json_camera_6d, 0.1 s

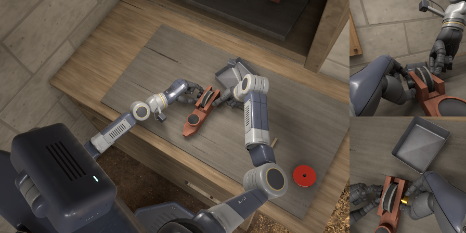R 159 -54 1239, -68 43 60, 51 -31 80, 9, tips 15 29 124, 15 63 126, 7 44 68, -10 40 60, -21 40 54. L 93 -84 1263, 84 15 52, -35 88 31, 12, tips 15 -26 124, 15 -63 125, 7 -44 68, -10 -40 60, -21 -40 54. Base. Camera 1165, -14 -43 -89
{"right": {"position": [0.159, -0.054, 1.239], "rotation": [-0.527, -0.850, 0.009, 0.513, -0.310, 0.801], "gripper": 0.009, "thumb": [0.015, 0.029, 0.124], "index": [0.015, 0.063, 0.126], "middle": [0.007, 0.044, 0.068], "ring": [-0.010, 0.040, 0.060], "little": [-0.021, 0.040, 0.054]}, "left": {"position": [0.093, -0.084, 1.263], "rotation": [0.412, 0.445, -0.795, -0.350, 0.883, 0.313], "gripper": 0.012, "thumb": [0.015, -0.026, 0.124], "index": [0.015, -0.063, 0.125], "middle": [0.007, -0.044, 0.068], "ring": [-0.010, -0.040, 0.060], "little": [-0.021, -0.040, 0.054]}, "base": [0.000, 0.000, 0.000]}

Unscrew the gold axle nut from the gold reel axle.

{"right": {"position": [0.159, -0.053, 1.239], "rotation": [-0.573, -0.818, -0.053, 0.547, -0.429, 0.719], "gripper": 0.000, "thumb": [0.016, 0.043, 0.120], "index": [0.017, 0.048, 0.121], "middle": [0.007, 0.044, 0.065], "ring": [-0.010, 0.041, 0.057], "little": [-0.021, 0.041, 0.052]}, "left": {"position": [0.093, -0.084, 1.263], "rotation": [0.442, 0.369, -0.818, -0.424, 0.889, 0.172], "gripper": 0.000, "thumb": [0.016, -0.041, 0.121], "index": [0.017, -0.049, 0.121], "middle": [0.007, -0.044, 0.065], "ring": [-0.010, -0.041, 0.057], "little": [-0.021, -0.041, 0.052]}, "base": [0.000, 0.000, 0.000]}
